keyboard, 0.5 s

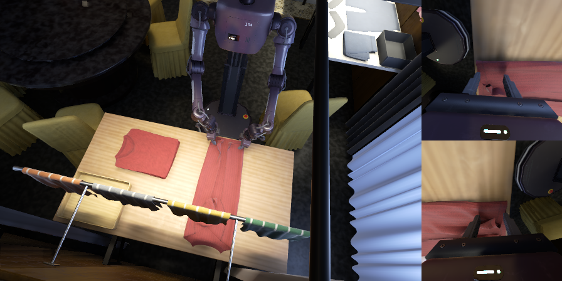R 90 1424 731, 24 97 -5, 20 0 98, 52. L 253 1423 699, -24 97 6, -20 1 -98, 52. Base. Camera 2265, 4 89 45, 100 -4 0

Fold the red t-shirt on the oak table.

R> f17 L> f18 w1
